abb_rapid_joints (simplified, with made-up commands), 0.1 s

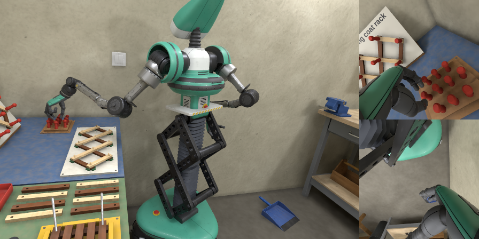R joints -55 10 0 132 0 -109 0, -55 -262 -18, -94 -18 -28, 29 -4 -96, 96, tips 15 -12 123, 21 106 124, 4 106 125, -13 107 122, -28 104 102. L joints 19 33 11 83 3 -80 44, 498 556 85, 0 -1 -100, -51 -86 1, 26, tips 15 -26 124, 24 -67 125, 6 -67 126, -10 -40 66, -21 -39 60. Torso joints 317. Base. Camera -808 951 557, 64 -69 -34, -71 -70 9
T_ROB_R: MoveAbsJ [-55.2,10.5,-0.2,131.7,0.0,-109.3,-0.1], v10, fine, tool0;
T_ROB_R: g_MoveTo 96.0;
T_ROB_R: Set_thumb [15.0,-12.0,123.1];
T_ROB_R: Set_index [21.1,105.7,124.2];
T_ROB_R: Set_middle [4.0,106.4,125.3];
T_ROB_R: Set_ring [-12.5,106.7,121.6];
T_ROB_R: Set_little [-28.1,104.4,102.2];
T_ROB_L: MoveAbsJ [19.5,33.0,11.2,83.2,2.8,-79.9,44.5], v10, fine, tool0;
T_ROB_L: g_MoveTo 26.0;
T_ROB_L: Set_thumb [15.1,-26.1,124.4];
T_ROB_L: Set_index [23.8,-66.9,125.0];
T_ROB_L: Set_middle [6.3,-67.3,125.5];
T_ROB_L: Set_ring [-10.0,-40.4,65.9];
T_ROB_L: Set_little [-21.1,-39.1,59.6];
Set_torso [316.9];
Set_base [0.0,0.0,0.0];

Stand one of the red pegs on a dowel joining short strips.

T_ROB_R: Set_thumb [14.9,-12.0,123.1];
T_ROB_R: Set_index [21.1,105.6,124.3];
T_ROB_R: Set_middle [3.9,106.3,125.3];
T_ROB_R: Set_ring [-12.6,106.7,121.6];
T_ROB_L: MoveAbsJ [19.3,32.7,11.0,83.0,2.1,-79.2,45.3], v30, fine, tool0;
T_ROB_L: g_MoveTo 26.3;
T_ROB_L: Set_thumb [15.1,-26.3,124.0];
T_ROB_L: Set_index [23.8,-67.1,125.5];
T_ROB_L: Set_middle [6.3,-67.2,125.1];
T_ROB_L: Set_ring [-9.9,-40.4,65.3];
T_ROB_L: Set_little [-21.3,-39.1,58.9];
Set_base [0.0,-0.1,0.0];
